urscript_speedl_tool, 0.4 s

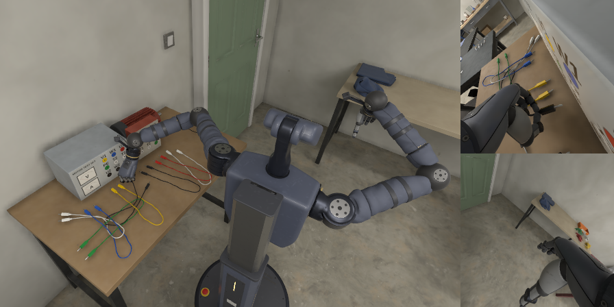R 589 711 963, 0 100 0, 49 0 87, 96, tips 15 -12 123, 21 106 124, 4 106 125, -13 107 122, -28 104 102. L -422 1072 936, 6 98 19, 44 -20 88, 0, tips 17 -37 106, 19 -52 108, 7 -45 63, -10 -43 56, -22 -42 51. Base. Camera 1107, 4 68 73, 100 -7 0

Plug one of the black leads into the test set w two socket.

speedl(in_tool([0.000, 0.000, 0.000, 0.00, 0.00, 0.00]), a=5) # right
rq_move(0) # right
set_thumb([0.000, 0.000, 0.000]) # right
set_index([0.000, 0.000, 0.000]) # right
set_middle([0.000, 0.000, 0.000]) # right
set_ring([0.000, 0.000, 0.000]) # right
set_little([0.000, 0.000, 0.000]) # right
speedl(in_tool([0.064, 0.012, 0.003, 0.00, 0.00, 0.00]), a=5) # left
rq_move(254) # left
set_thumb([0.000, 0.000, 0.000]) # left
set_index([0.000, 0.000, 0.000]) # left
set_middle([0.000, 0.000, 0.000]) # left
set_ring([0.000, 0.000, 0.000]) # left
set_little([0.000, 0.000, 0.000]) # left
set_base([0.000, 0.000, 0.000])
